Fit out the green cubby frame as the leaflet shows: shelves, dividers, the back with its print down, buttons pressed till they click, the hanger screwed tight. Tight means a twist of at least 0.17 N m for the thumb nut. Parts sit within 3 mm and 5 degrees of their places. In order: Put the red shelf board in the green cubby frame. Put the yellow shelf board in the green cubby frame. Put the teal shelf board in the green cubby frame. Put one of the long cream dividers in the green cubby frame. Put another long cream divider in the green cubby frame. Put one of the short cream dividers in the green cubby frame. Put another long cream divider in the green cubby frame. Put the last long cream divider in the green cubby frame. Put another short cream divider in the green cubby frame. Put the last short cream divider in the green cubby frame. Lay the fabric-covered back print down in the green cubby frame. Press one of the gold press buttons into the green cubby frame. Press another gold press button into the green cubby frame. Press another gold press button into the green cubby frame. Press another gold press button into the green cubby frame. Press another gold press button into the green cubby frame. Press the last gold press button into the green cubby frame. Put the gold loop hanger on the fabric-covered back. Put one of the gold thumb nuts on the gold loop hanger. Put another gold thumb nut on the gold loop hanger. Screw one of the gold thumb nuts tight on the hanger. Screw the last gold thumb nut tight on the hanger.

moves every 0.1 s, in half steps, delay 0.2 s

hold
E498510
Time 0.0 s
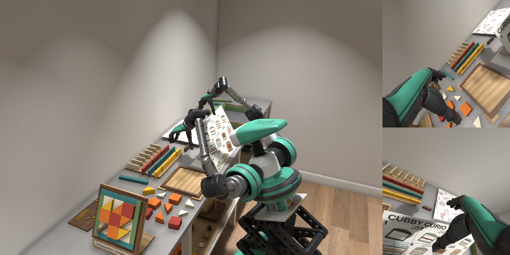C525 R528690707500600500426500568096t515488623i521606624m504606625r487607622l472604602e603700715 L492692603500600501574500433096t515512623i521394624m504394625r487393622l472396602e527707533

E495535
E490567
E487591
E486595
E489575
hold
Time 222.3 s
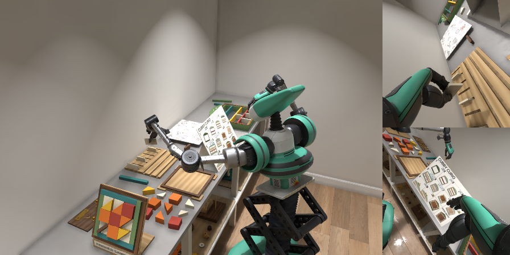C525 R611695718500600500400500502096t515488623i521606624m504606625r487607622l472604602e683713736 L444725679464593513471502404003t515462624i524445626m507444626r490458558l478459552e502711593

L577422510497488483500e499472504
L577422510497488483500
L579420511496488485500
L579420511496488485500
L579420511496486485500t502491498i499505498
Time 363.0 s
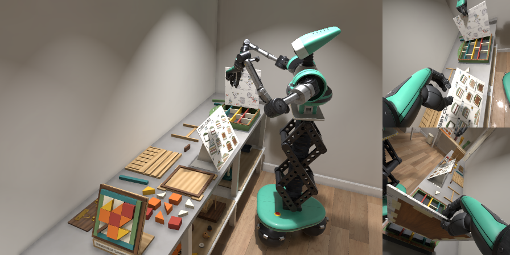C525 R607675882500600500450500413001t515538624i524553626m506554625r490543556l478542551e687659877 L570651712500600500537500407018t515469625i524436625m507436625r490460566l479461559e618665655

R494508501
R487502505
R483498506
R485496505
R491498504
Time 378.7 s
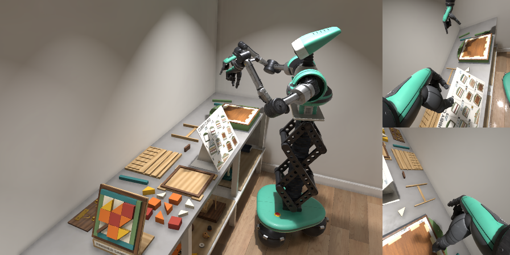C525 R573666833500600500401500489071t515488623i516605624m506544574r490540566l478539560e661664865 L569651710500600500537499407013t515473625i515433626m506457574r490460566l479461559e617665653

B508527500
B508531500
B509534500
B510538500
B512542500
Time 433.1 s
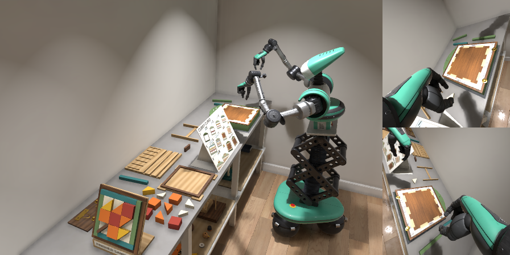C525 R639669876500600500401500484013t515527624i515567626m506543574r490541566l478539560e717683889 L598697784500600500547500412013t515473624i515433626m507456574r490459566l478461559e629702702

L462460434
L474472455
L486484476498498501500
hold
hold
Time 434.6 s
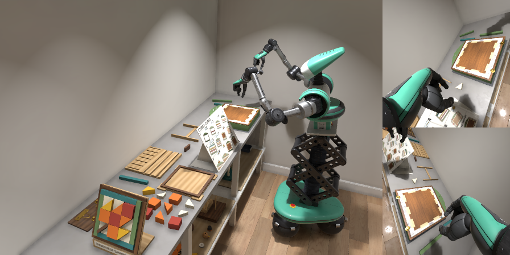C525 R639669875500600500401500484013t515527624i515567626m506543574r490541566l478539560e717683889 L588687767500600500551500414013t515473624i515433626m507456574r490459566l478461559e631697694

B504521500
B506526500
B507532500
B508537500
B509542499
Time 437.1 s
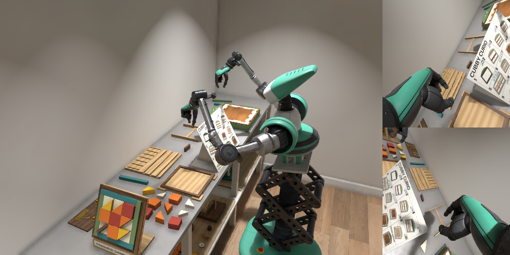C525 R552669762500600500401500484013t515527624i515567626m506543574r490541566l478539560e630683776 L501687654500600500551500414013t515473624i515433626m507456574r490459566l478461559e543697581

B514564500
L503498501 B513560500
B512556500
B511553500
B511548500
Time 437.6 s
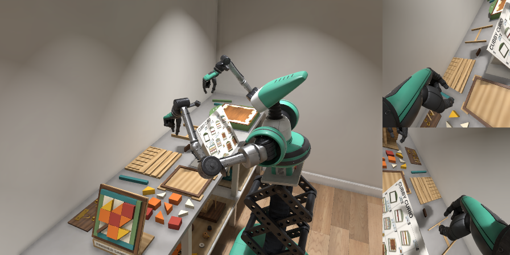C525 R531669735500600500401500484013t515527624i515567626m506543574r490541566l478539560e609683749 L480687626500600500550500414013t515473624i515433626m507456574r490459566l478461559e522697554

B510543499
B508537499
B507532500
B506527500
B505522500
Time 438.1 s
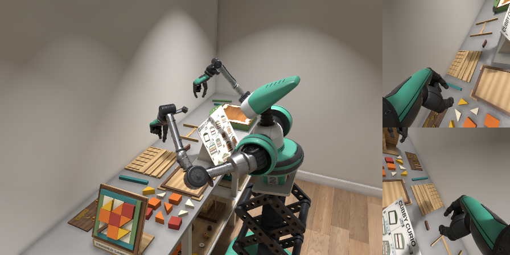C525 R516669716500600500401500485013t515527624i515567626m506543574r490541566l478539560e595683729 L465687608500600500550500414013t515473624i515433626m507456574r490459566l478461559e507697535

B503515500
B502509500
hold
hold
hold
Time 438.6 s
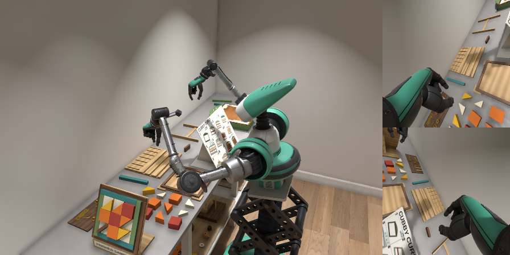C525 R510669707500600500401500484013t515527624i515567626m506543574r490541566l478539560e588683721 L458687599500600500550500414013t515473624i515433626m507456574r490459566l478461559e500697527

hold
hold
R499502498 L499502498
R498514501e486524498 L498514501e495522509
R497534504e472552498 L499534503499500498500e490548516
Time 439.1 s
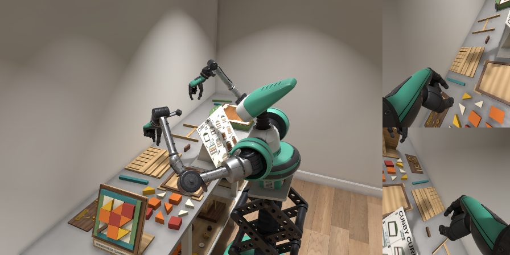C525 R510669708500600500401500485013t515527624i515567626m506543574r490541566l478539560e588683721 L459687600500600500550500414013t515473624i515433626m507456574r490459566l478461559e500697527

R495554503499500498500e466572499 L497554504e486566516
R495558503e470576502 L495558503e486570512
R498552501e472570502 L497554499e486568512
R503542496e472562502 L504542498e484560512
R507528496e469552500 L505526497e481552516
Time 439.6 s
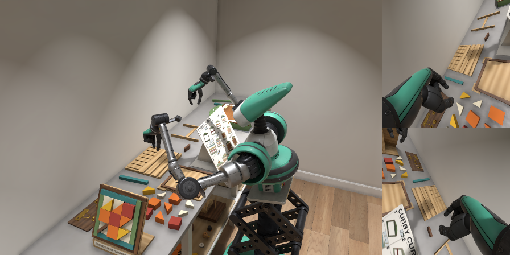C525 R509679709500600499401500485013t515527624i515567626m506543574r490541566l478539560e583696721 L458697600501600499550499414013t515473624i515433626m507456574r490459566l478461559e498708529

R507510496e470534497 L505508497501500502500e482534518
R505496497501500502500e480512496
hold
L504498498
hold
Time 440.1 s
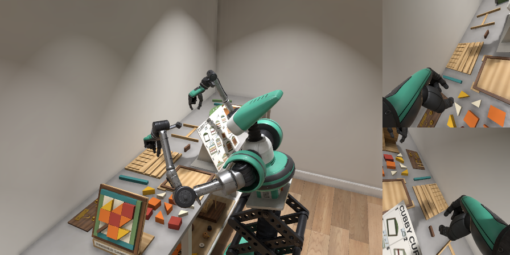C525 R510685708500600499401500485013t515527624i515567626m506543574r490541566l478539560e576708721 L458703600500600500550500414013t515473624i515433626m507456574r490459566l478461559e494720533

L500502500
L496504500500498500500
L485510496500494500500e504494485
L470520493500488500500e506494477
L447534488500478500500e507500479
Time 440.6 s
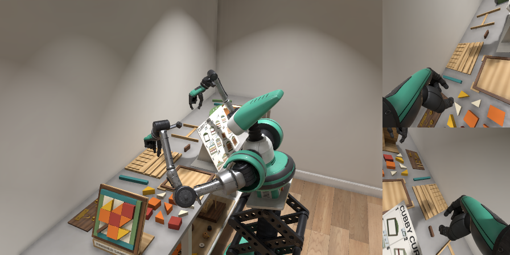C525 R510685708500600500401500485013t515527624i515567626m506543574r490541566l478539560e576707721 L459703600500600500551500414013t515473624i515433626m507456574r490459566l478461559e495719532

L429546486500470500500e506508486
L414554484500466500500
L409558482500464500500
R500500500 L408560480501462502500
L408560480501462502500
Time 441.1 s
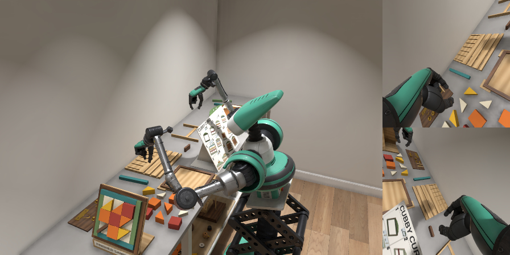C525 R510685708500600500401500485013t515527624i515567626m506543574r490541566l478539560e576708721 L444712597501600499567499425013t515473624i515433626m507456574r490459566l478461559e496720528

L408560480501462502500
L409558482501462502500
L409560482499462503500
L407560483499462503500
L407560483499462503500
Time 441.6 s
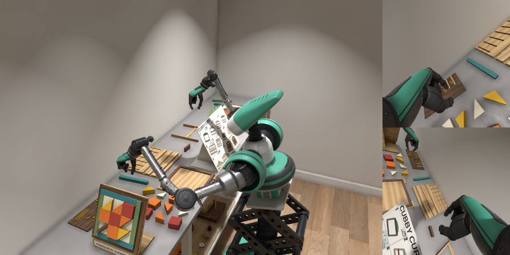C525 R510685708500600500401500485013t515527624i515567626m506543574r490541566l478539560e576708721 L421727592501600500587499451013t515473624i515433626m507456574r490459566l478461559e495722532

L414556484501464502500
L431544487501468502500
L448534490499474503500
L456530492499476503500
L456534492499478503500
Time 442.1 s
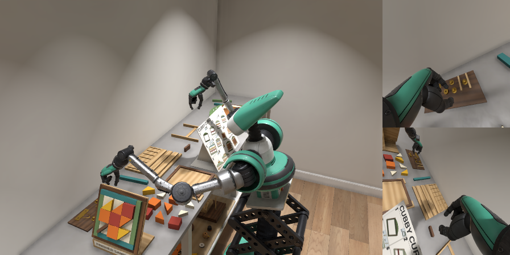C525 R510685708500600500401500485013t515527624i515567626m506543574r490541566l478539560e576708721 L400741587501600500598499480013t515473624i515433626m507456574r490459566l478461559e492722542

L457546494501484502500
L463554493501490502500
L479548497
L491532500
L498516501
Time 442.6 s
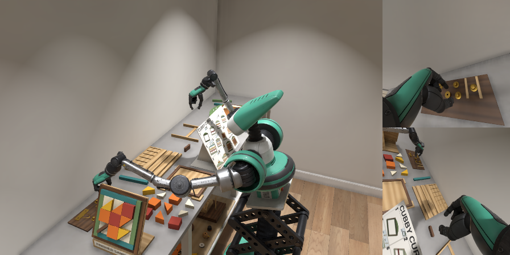C525 R510685708500600500401500485013t515527624i515567626m506543574r490541566l478539560e576708721 L389752585501600500600499496013t515473624i515433626m507456574r490459566l478461559e491719552

hold
hold
L501512502
L503526501
L503540501
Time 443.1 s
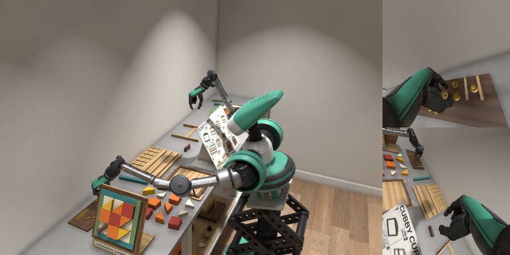C525 R510685708500600500401500485013t515527624i515567626m506543574r490541566l478539560e576708721 L388756585500600500600500496013t515473624i515433626m507456574r490459566l478461559e491721553

L502544499498500501500
L500538500
L500526500
L500512500
hold
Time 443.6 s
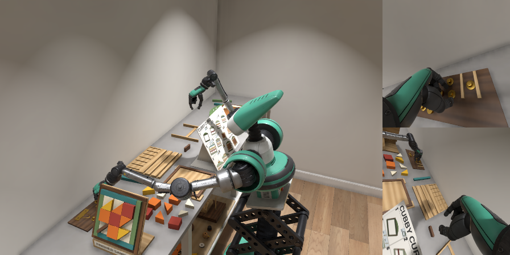C525 R510685708500600500401500485013t515527624i515567626m506543574r490541566l478539560e576708721 L388765585500600499600500496013t515473624i515433626m507456574r490459566l478461559e492725553

hold
Lt500497500i500503500
Lt500495500i501506500
hold
Lt499496500i500506500
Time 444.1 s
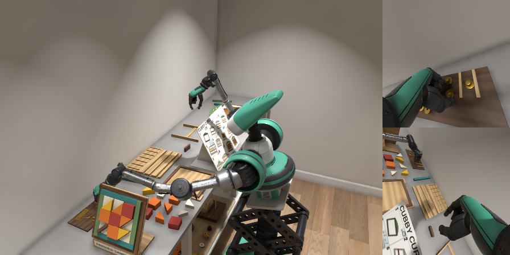C525 R510685708500600500401500485013t515527624i515567626m506543574r490541566l478539560e576708721 L388767585500600499600500496011t515471624i515435626m507456574r490459566l478461559e492725553

Lt499496500i500506500
Lt500496500i501506500
Lt500499499i500503499
Lt501494498i501506497m500500499l500500499
Lt501490497i501510496m500500497r500500497l501500497
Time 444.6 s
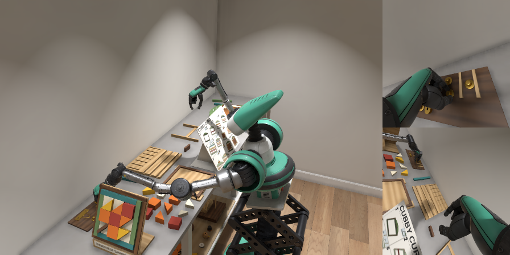C525 R510685708500600500401500485013t515527624i515567626m506543574r490541566l478539560e576708721 L388767585500600499600500496003t515467625i516441626m507456574r490459566l478461559e492725553

Lt502487496i502511496
Lm500500497r500500497l501499497
Lm500500497r500500497l501500498
Lt501489497m500500497l500500498
Lm500500497r500500497l500500498
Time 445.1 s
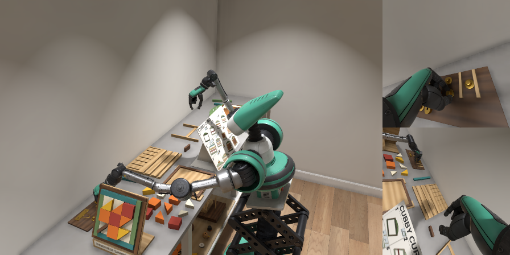C525 R510685708500600500401500485013t515527624i515567626m506543574r490541566l478539560e576708721 L388767585500600499600500496002t515466624i516443625m507456571r490459562l479460556e492725553

hold
Lm500500497r500499497l500499498
R502500504 L500494500
R503504514501500497500e514496506 L500486500t502489497m500500497l500499498
R503504516e517494507 L502468499m500500497r499499498
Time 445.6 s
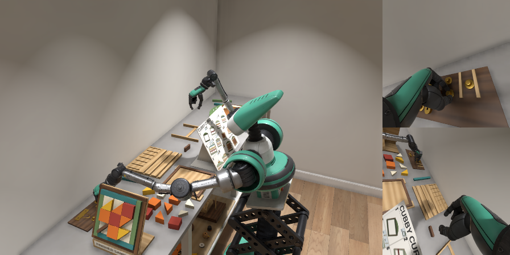C525 R510685708500600500401500485013t515527624i515567626m506543574r490541566l478539560e576708721 L388767585500600499600500496002t515466624i516443625m507456566r490459558l479460553e492725553

R503502512 L504446500
L517426498500506500500
L534416497500516500500
L551410495500526500500
L566410494500532500500
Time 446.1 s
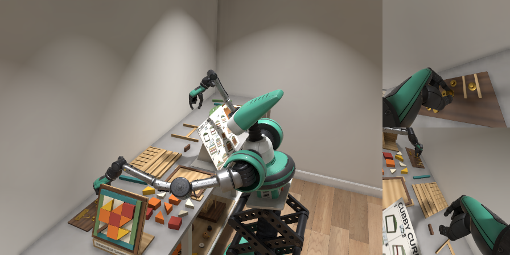C525 R511686711501600500401501485013t515527624i515567626m506543574r490541566l478539560e578707722 L390755585499600499600500494002t515466624i516443625m507456563r490458556l478459551e491723551

L575412494499536498500
L578414495499538498500
L578412495501538497500
L578414495501536497500
L578414495501536497500e506476466
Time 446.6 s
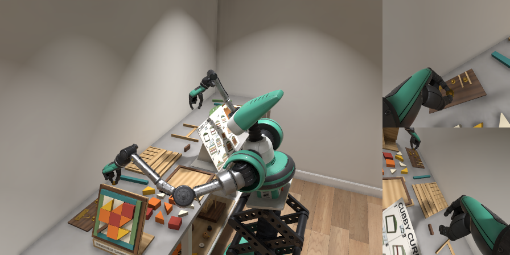C525 R511686711501600500401501485013t515527624i515567626m506543574r490541566l478539560e578707722 L407733584498600499594501466002t515466624i516443625m507456563r490458556l478459551e494723537

L578414495499538498500
L577412493499538498500
L576412496501538497500
L576412496501536497500
L578412495499536498500e497460495
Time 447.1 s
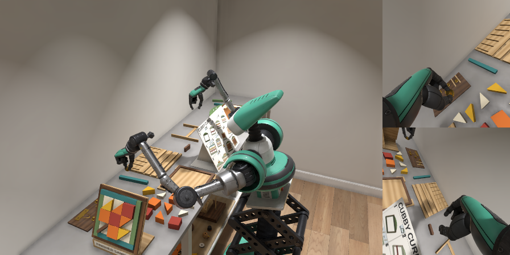C525 R511686710501600500401501485013t515527624i515567626m506543574r490541566l478539560e578707722 L426711583499600499579501438002t515466624i516443625m507456563r490458556l478459551e496718529

L576414496499536498500e503446483
L573418495499536498500e509436473
L560430495501530497500e511444477
L545450496501522497500e508458485
L526472498501512497500e506476490
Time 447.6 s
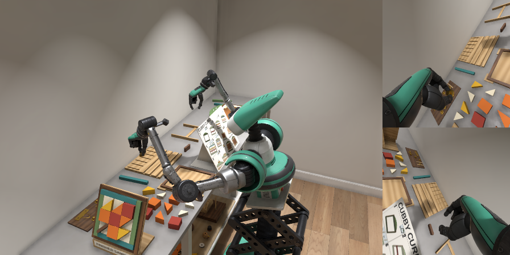C525 R511686711501600500401501485013t515527624i515567626m506543574r490541566l478539560e578707722 L445690582499600499556500417002t515466624i516443625m507456563r490458556l478459551e496707525

L511488499
hold
hold
hold
B500504500
B500510500
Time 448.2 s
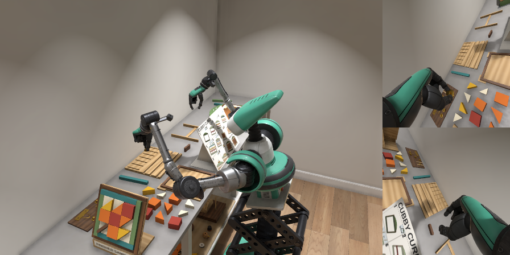C525 R511686710501600500401501485013t515527624i515567626m506543574r490541566l478539560e578707722 L449685582500600500550500414002t515466624i516443625m507456563r490458556l478459551e497701523

Lt502488496i501510497m500499499r500499500l500499500 B500517500
B500524500
B500532500
B499538500
L498500496 B499544500
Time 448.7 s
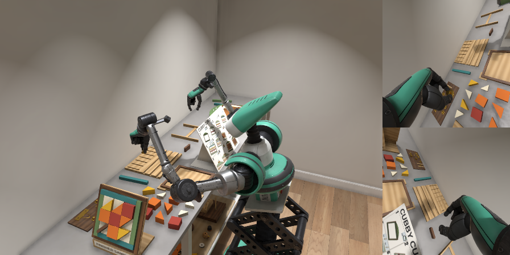C525 R507686704501600500401501485013t515527624i515567626m506543574r490541566l478539560e576707717 L446685575500600499550500414002t515465624i516442626m507455562r490457556l478458551e495701518

B499550500
B500556500
B500560501
B500563500
B499566500
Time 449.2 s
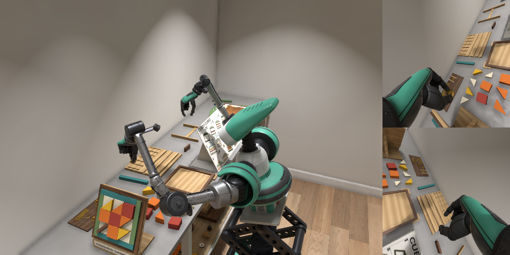C525 R497686681501600500401501485013t515527624i515567626m506543574r490541566l478539560e566707696 L436685553500600500550500414002t515465624i516442626m507455562r490457556l478458551e485701497

Lt502490497i502512496 B499569500
B499571501
B499571500
B499571500
B500570500
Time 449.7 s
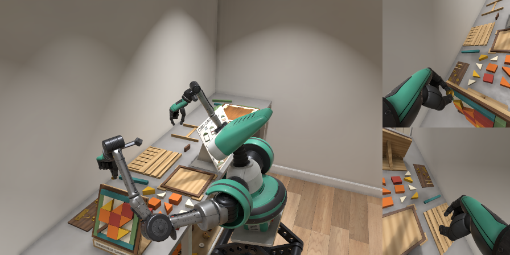C525 R482686650501600500401501485013t515527624i515567626m506543574r490541566l478539560e551707665 L421685521500600500550500414002t516465624i516442626m507455562r490457556l478458551e471701466

B500568501
B499566501
B499563500
B499559500
B500553500
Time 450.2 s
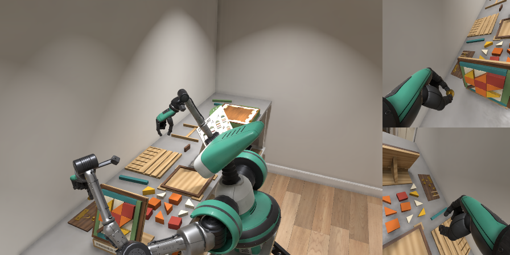C525 R467686618501600500401501484013t515527624i515567626m506543574r490541566l478539560e537707633 L406685489500600500551500414002t516465624i516442626m507455562r490457556l478458551e456701434

B500548500
B500542500
B499537501
B499530500
B500523500
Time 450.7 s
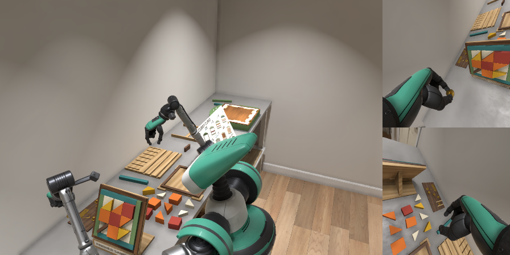C525 R457686595501600500401501484013t515527624i515567626m506543574r490541566l478539560e525707609 L396685467500600500551500414002t516465624i516442626m507455562r490457556l478458551e445701410

B500515500
B500507500
Lt500490497
hold
hold
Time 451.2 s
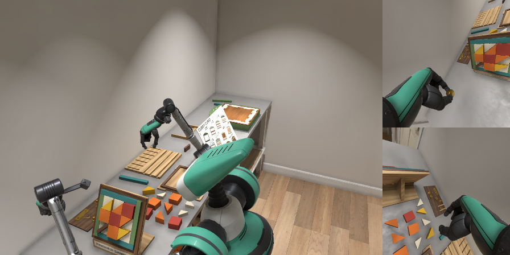C525 R453686587501600500401501484013t515527624i515567626m506543574r490541566l478539560e521707599 L392685458500600500550500414002t516465624i516442626m507455562r490457556l478458551e441701400

hold
R488510499500502500500e509496505
R476524505500506500500e517498507
R457544512500512500500e520500508
R440560514500518500500e511512504
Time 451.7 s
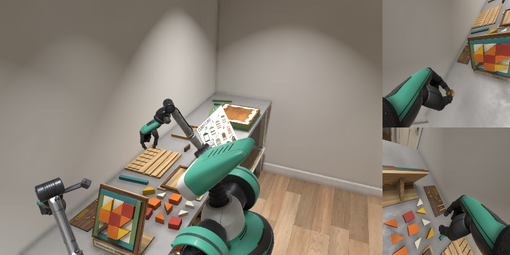C525 R452687588501600500401501485013t515527624i515567626m506543574r490541566l478539560e522707600 L393685459500600500550500414002t515465624i516442626m507455562r490457556l478458551e441701400

R426574513500522500500e494522496
R420580514501522502500e482528491
R417580516501522502500
R418580515499522503500
R418580515499522503500
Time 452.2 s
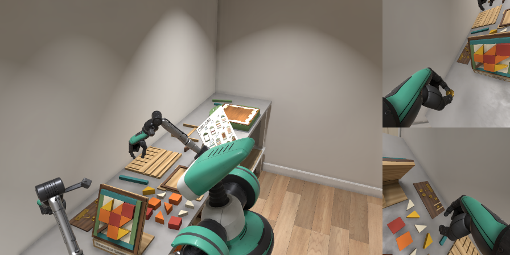C525 R436704591501600500400501501013t515527624i515567626m506543574r490541566l478539560e522710600 L393685459500600500551500414002t515465624i516442626m507455562r490457556l478458551e441701400

R418580515501522502500
R418580515501522502500
R418580515502522504500
R418580515502524504500
R418582515501524502500
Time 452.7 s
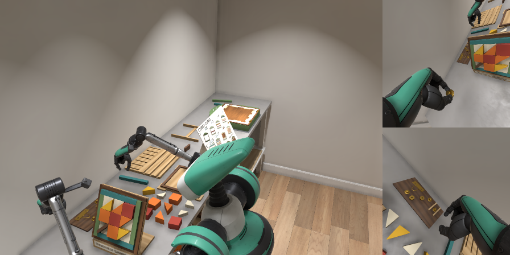C525 R415724595501600499402501520013t515527624i515567626m506543574r490541566l478539560e513715594 L393685459500600500551500414002t515465624i516442626m507455562r490457556l478458551e441701400

R418580515501524502500
R422580513503524501500
R436578511504518503500
R453574509502512504500
R474560506
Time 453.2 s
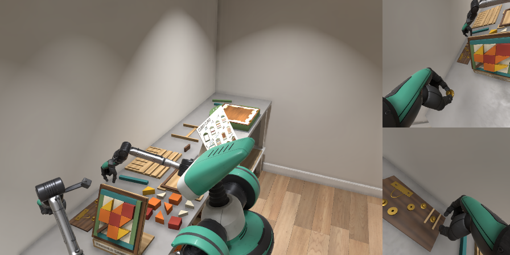C525 R395745599501600499408501539013t515527624i515567626m506543574r490541566l478539560e500717583 L393685459500600500551500414002t515465624i516442626m507455562r490457556l478458551e441701400

R487542502
R497520499
hold
hold
hold
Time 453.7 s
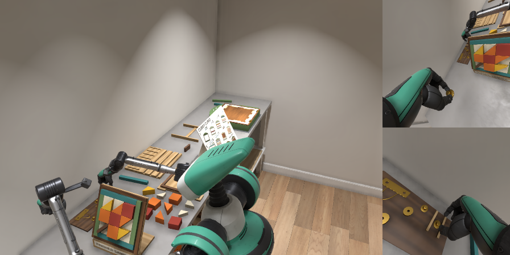C525 R390756600500600500409500542013t515527624i515567626m506543574r490541566l478539560e495719576 L393685459500600500550500414002t515465624i516442626m507455562r490457556l478458551e441701400

R502514504
R502528508
R503542510
R501544506
R502540504
R501526502
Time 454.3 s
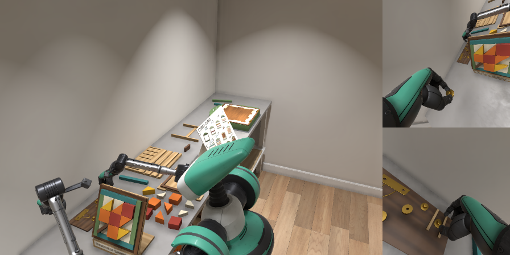C525 R390761601500600500409500542013t515527624i515567626m506543574r490541566l478539560e496721576 L393685459500600500550500414002t515465624i516442626m507455562r490457556l478458551e441701400

R502514499
hold
hold
Rt500503500i500496500
Rt500505500i500494500
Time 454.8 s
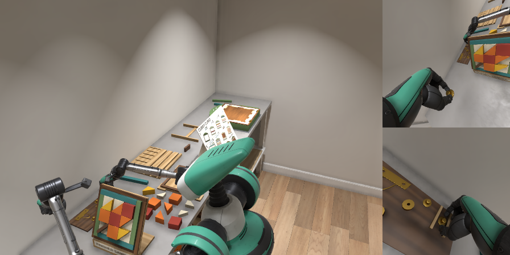C525 R391767602500600500409500542013t515527624i515567626m506543574r490541566l478539560e496724576 L393685459500600500550500414002t515465624i516442626m507455562r490457556l478458551e441701400

Rt500505500i500494500
Rt500505500i500493500
Rt500504500i501493500
Rt500505500i501492500
Rt500500499i501492499
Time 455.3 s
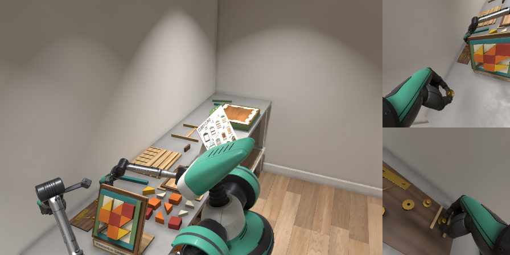C525 R390767602500600500409500542005t515532625i515561626m506543574r490541566l478539560e496724576 L393685459500600500550500414002t515465624i516442626m507455562r490457556l478458551e441701400

Rt500504499i501494498
Rt501509497i502491496m500500498r500500499l501500499 Lt502490497
Rt502515496i502489496m500500497r500500497l501500497
Rt502515496i502488496m500500497
Rm500500497r500500497l501500497
